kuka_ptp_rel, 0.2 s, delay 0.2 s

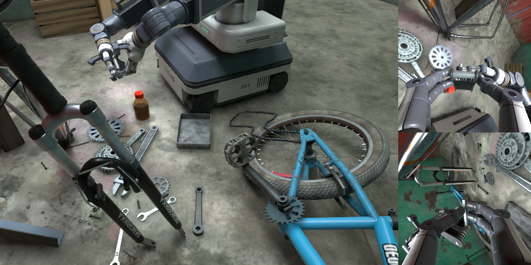R joints -14 70 128 80 -70 91, 560 188 284, 4 96 -27, -30 -24 -92, 1, tips 0 -8 145, 12 10 146, -12 11 146. L joints 28 87 15 46 -81 71, 543 233 345, 44 -57 -69, 7 -75 66, 36, tips 0 26 145, 12 -28 146, -12 -28 146. Torso joints 25. Camera 681 1176 821, -32 -68 -66, -90 43 0

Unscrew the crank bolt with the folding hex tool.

R: PTP_REL {A1 -0.17, A2 -0.26, A3 -7.4, A4 0.07, A5 1.89, A6 3.62}
R: GRIP(0.0)
L: GRIP(21.4)
